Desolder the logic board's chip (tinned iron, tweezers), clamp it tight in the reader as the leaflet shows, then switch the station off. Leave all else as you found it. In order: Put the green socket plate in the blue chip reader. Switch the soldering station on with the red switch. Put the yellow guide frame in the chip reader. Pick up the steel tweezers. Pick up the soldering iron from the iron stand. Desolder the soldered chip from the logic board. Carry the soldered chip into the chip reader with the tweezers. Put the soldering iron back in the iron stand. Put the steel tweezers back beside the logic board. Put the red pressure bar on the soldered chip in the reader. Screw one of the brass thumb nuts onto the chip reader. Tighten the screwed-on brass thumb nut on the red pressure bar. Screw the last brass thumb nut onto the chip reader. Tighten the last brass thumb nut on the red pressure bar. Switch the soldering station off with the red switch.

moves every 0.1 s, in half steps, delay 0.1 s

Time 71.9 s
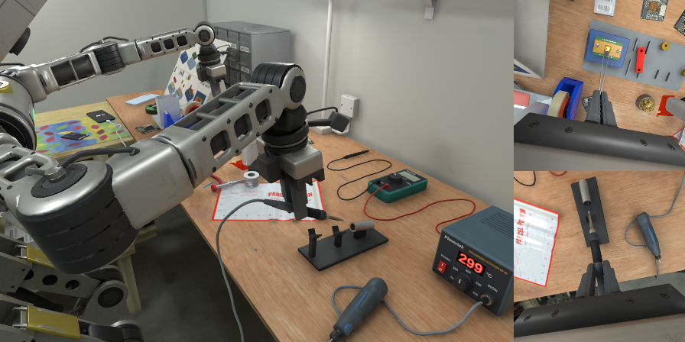C527 R514587380516598508548500412015e457549324 L468590544512599507548500413001e391549529

hold
hold
hold
hold
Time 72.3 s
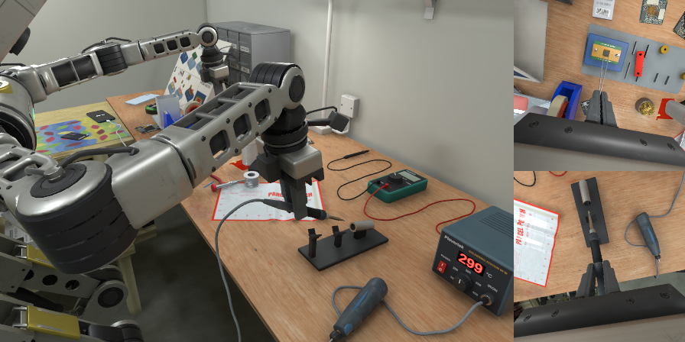C527 R514587380516598508548500412015e457549324 L469590544512599507548500413001e393549527

hold
hold
hold
hold
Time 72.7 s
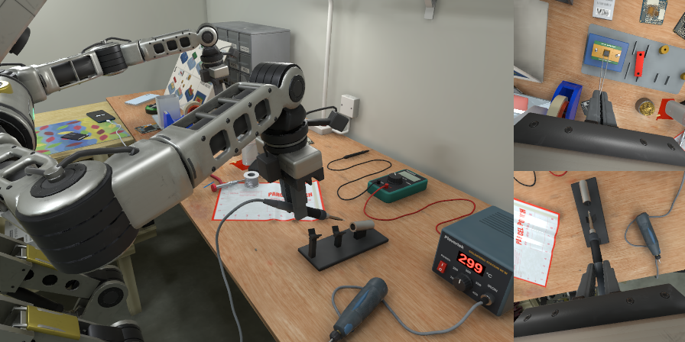C527 R514587380516598508548500412015e457549324 L469590545512599507549500413001e393549527

R504504504 L501502501
R510510507 L501504501
R519520512501500499500 L501506501
R526526513503500497500 L501508501500502500500
R529530516504500496500 L501506501
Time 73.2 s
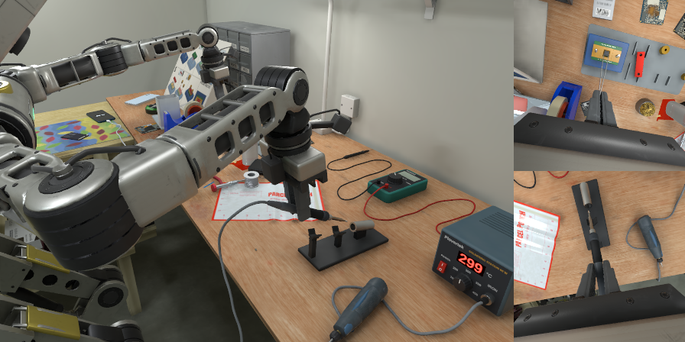C527 R516589381516598509548500412015e458549325 L470591545512599507548500413001e393550527

R529528516504500493500 L500504500
R530528517504500490500 L499502501
R532528516505500489500 L499502501
R529528516507500487500
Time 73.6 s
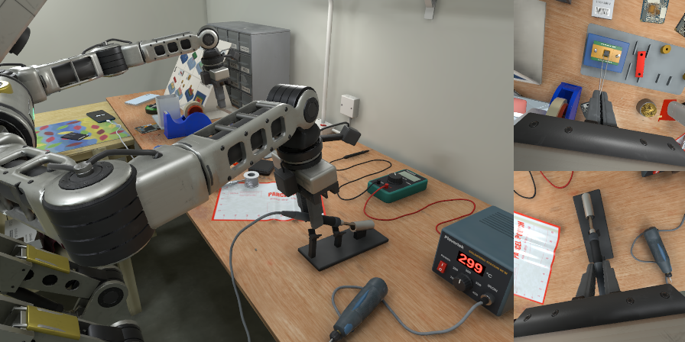C527 R522595385521597511548500412015e461550328 L470592545513599507548500412001e393550527

R525526515508500486500
R517522511509500484500
R511522505509500484500
R506512503508500486500
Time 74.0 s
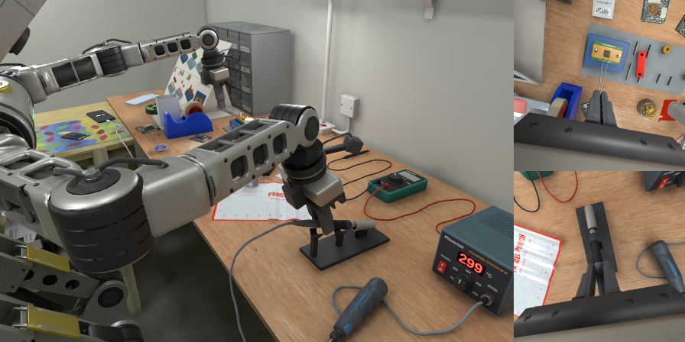C527 R528601388530594517548500412015e461553327 L470592545513599507548500412001e393550527

R501506501505500491500
R500502500
hold
hold
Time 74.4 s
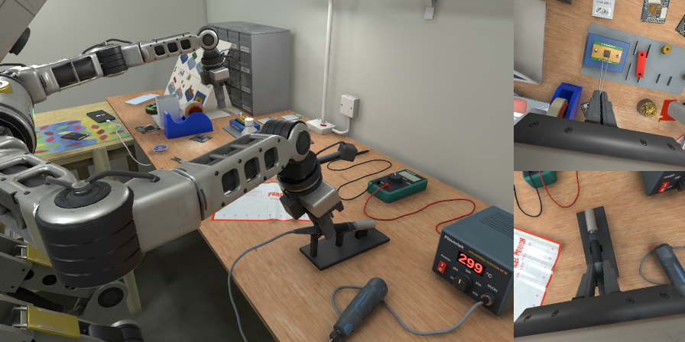C527 R529603388537591521548500412015e459554325 L470592545512599507548500412001e393550527

R500500500500498500525 L500500500500500500509
hold
hold
hold
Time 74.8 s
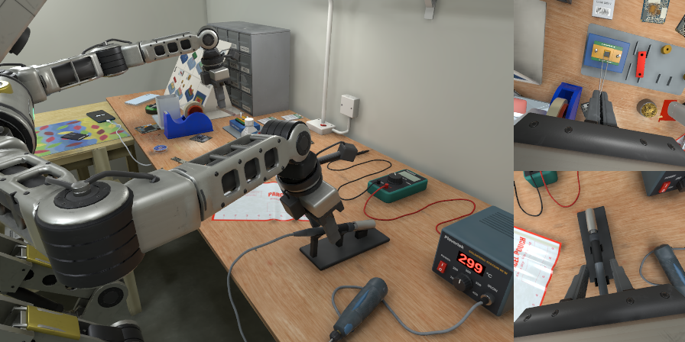C527 R529603388537591521549500413040e458554325 L470592545513599507548500412002e393550527

hold
hold
hold
hold
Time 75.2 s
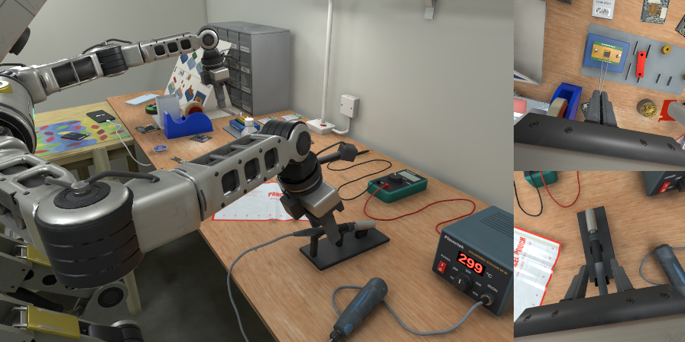C527 R529603388537591521549500413040e458554325 L470592545513599507548500412002e393550527

hold
R497492500
R494480497 L500498500
R490464493 L500494500
R486452492 L500490500
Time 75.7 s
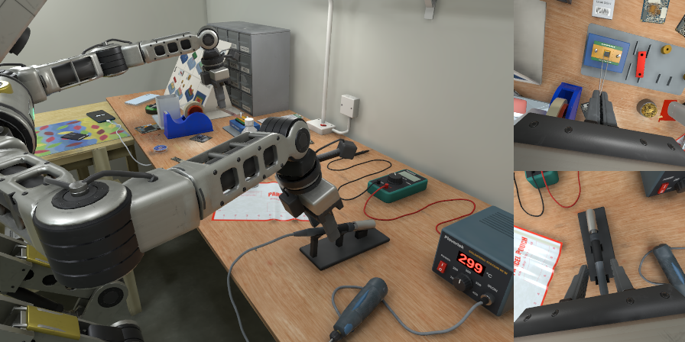C527 R528601388537591521549500413040e458554324 L470592545512599507548500412002e393550527

R484448491 L500486500
R486448492e491486492 L500484500
R489460495e494486495 L501486499
R493474496 L500492500
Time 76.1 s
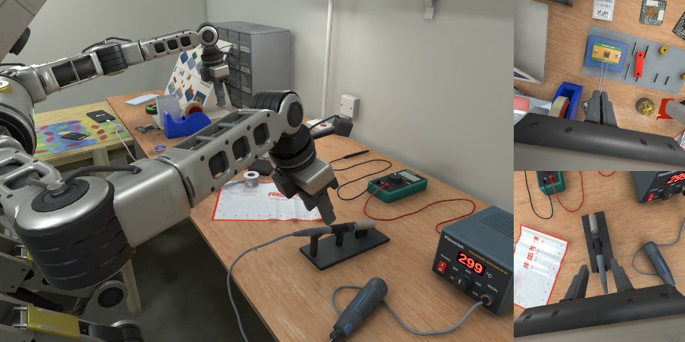C527 R525590386537590521549500413040e456551322 L470590545512599507548500412002e394549527

R497488497 L500496500
hold
hold
hold
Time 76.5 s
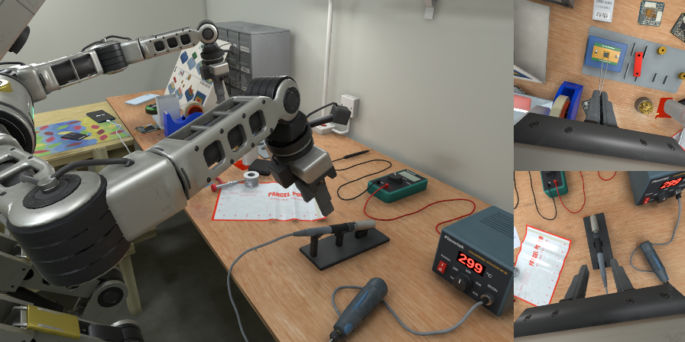C527 R524587386537591521549500413040e456550322 L470588545512599507548500412002e394548527

R505496480501504499500 L486494492501508496490
R510492457503506494460 L470486480504520493500e446494537
R513488433504506490500 L451482468504530487500
R516490419505508489500 L441482455504536484500
